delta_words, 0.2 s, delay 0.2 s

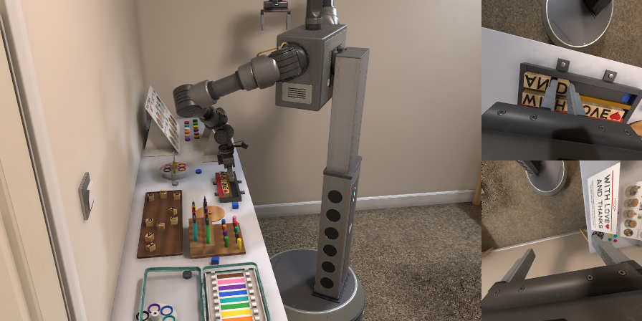R 164 317 2192, 0 100 0, -99 0 -12, 110. L -52 895 1738, 12 99 2, 13 0 -99, 20. Base. Camera 1706, 0 42 91, 100 1 0

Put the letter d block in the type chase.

R right 0 L down 1 open 15 B500500500
